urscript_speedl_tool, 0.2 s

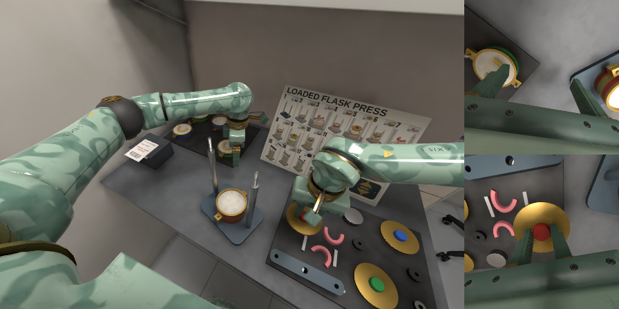R 194 440 204, 0 100 -1, -93 1 37, 29. L 15 440 444, -1 100 1, -4 1 -100, 101. Base. Camera 537, 0 72 70, 100 0 0

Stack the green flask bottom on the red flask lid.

speedl(in_tool([-0.013, 0.047, -0.047, 0.00, 0.01, -0.09]), a=5) # right
rq_move(255) # right
speedl(in_tool([-0.021, -0.065, 0.001, -0.01, 0.00, -0.17]), a=5) # left
rq_move(21) # left
set_base([0.000, 0.000, 0.00])
